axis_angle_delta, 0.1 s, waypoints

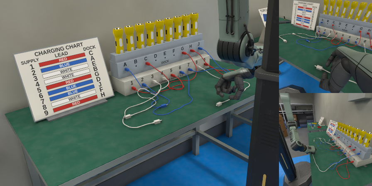R 203 -287 27, 6 42 -90, 99 -13 1, 12, tips 22 34 128, 23 78 130, 8 52 89, -13 48 80. Base. Camera -315 828 599, 63 -67 -40, -75 -66 -7

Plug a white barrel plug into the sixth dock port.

position: 0.7 0.7 -0.5; rotation: 0.13 0.95 -0.28 0.1; thumb: -0.1 0.0 0.0; index: 0.0 0.0 0.0; middle: 0.0 0.0 0.0; ring: 0.0 0.0 0.0
base: 0.1 0.0 0.0
